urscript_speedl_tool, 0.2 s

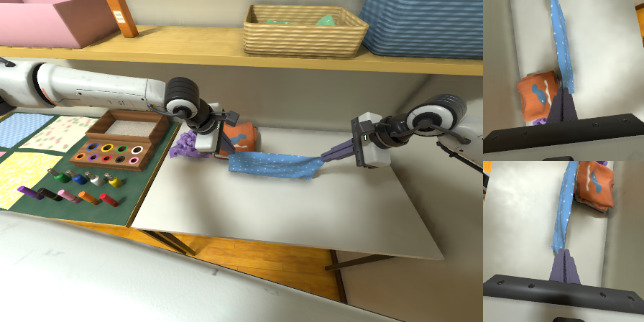R 279 409 336, -26 90 36, 9 -35 93, 2. L -36 410 368, 31 91 29, -10 33 -94, 2. Base. Head 14 52. Camera 1361, 0 79 62, 100 0 0

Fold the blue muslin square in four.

speedl(in_tool([-0.005, -0.107, 0.015, 0.10, -0.01, 0.03]), a=5) # right
rq_move(253) # right
speedl(in_tool([-0.005, 0.108, 0.017, -0.05, -0.01, -0.06]), a=5) # left
rq_move(255) # left
set_base([0.000, 0.000, 0.00])
set_head([0.00, 0.00])
